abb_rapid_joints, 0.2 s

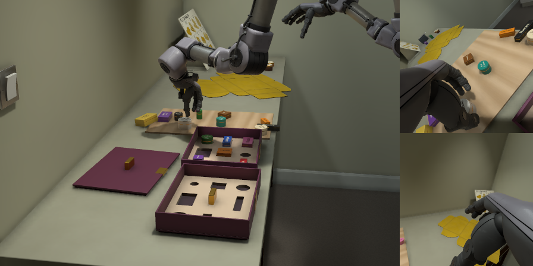R joints -18 10 137 20 -55 21, 431 -227 333, 38 42 -82, 92 -14 36, 96, tips 15 -12 123, 26 105 124, 5 106 125, -16 106 122, -40 102 103. L joints 5 9 86 44 -76 -67, 444 239 85, -1 -1 -100, -45 89 0, 45, tips 15 -17 124, 23 -77 125, 5 -77 125, -11 -40 66, -27 -38 60. Torso joints 648. Base. Camera -1127 1328 676, 77 -55 -33, -58 -81 0
T_ROB_R: MoveAbsJ [-18.1,10.2,136.9,19.8,-55.0,20.8], vmax, fine, tool0;
T_ROB_R: g_MoveTo 96.0;
T_ROB_R: Set_thumb [15.0,-12.1,123.1];
T_ROB_R: Set_index [25.9,105.4,124.4];
T_ROB_R: Set_middle [5.0,106.3,125.3];
T_ROB_R: Set_ring [-16.1,106.2,121.7];
T_ROB_R: Set_little [-39.7,102.0,103.2];
T_ROB_L: MoveAbsJ [5.2,9.5,86.3,43.5,-76.1,-67.2], vmax, fine, tool0;
T_ROB_L: g_MoveTo 45.1;
T_ROB_L: Set_thumb [14.7,-16.8,124.4];
T_ROB_L: Set_index [23.2,-76.8,125.3];
T_ROB_L: Set_middle [5.0,-77.0,125.5];
T_ROB_L: Set_ring [-11.3,-39.8,65.7];
T_ROB_L: Set_little [-27.1,-37.8,59.6];
Set_torso [648.3];
Set_base [0.0,0.0,0.0];

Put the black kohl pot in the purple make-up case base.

T_ROB_R: MoveAbsJ [-18.1,10.3,136.9,19.9,-55.0,20.9], vmax, fine, tool0;
T_ROB_L: MoveAbsJ [10.7,5.9,79.7,37.3,-70.1,-60.3], vmax, fine, tool0;
T_ROB_L: Set_thumb [14.6,-16.5,124.4];
T_ROB_L: Set_index [23.3,-76.6,125.3];
T_ROB_L: Set_middle [5.0,-77.5,125.4];
T_ROB_L: Set_ring [-11.4,-39.8,65.8];
T_ROB_L: Set_little [-27.1,-37.8,59.7];
